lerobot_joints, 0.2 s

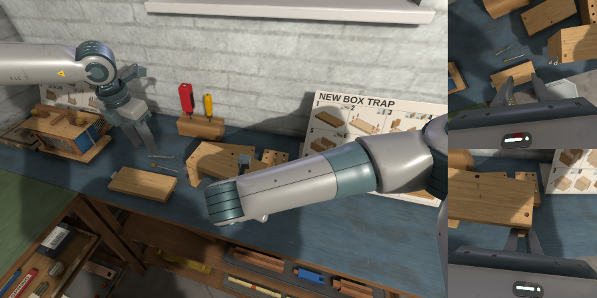R joints 97 12 -112 121 54 -89 126, 579 -17 83, 58 -11 -80, -19 -98 0, 19. L joints 121 51 -122 108 -79 73 -139, 603 318 196, 13 -3 -99, -18 -98 0, 50. Torso joints 714. Base. Camera 226 -61 636, 67 24 -70, 30 -95 -4
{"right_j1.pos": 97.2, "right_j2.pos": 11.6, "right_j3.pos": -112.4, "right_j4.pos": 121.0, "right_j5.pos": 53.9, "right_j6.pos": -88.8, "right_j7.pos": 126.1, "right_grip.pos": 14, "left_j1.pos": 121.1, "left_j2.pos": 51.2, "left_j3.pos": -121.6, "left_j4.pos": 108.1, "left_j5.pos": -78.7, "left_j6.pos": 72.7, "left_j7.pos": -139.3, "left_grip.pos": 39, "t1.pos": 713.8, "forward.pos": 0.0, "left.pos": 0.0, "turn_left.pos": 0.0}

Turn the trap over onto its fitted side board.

{"right_j1.pos": 98.4, "right_j2.pos": 19.5, "right_j3.pos": -103.9, "right_j4.pos": 112.1, "right_j5.pos": 71.5, "right_j6.pos": -76.6, "right_j7.pos": 111.6, "right_grip.pos": 0, "left_j1.pos": 121.3, "left_j2.pos": 51.1, "left_j3.pos": -121.5, "left_j4.pos": 108.0, "left_j5.pos": -78.5, "left_j6.pos": 72.9, "left_j7.pos": -139.4, "left_grip.pos": 39, "t1.pos": 711.1, "forward.pos": 0.0, "left.pos": 0.0, "turn_left.pos": 0.0}
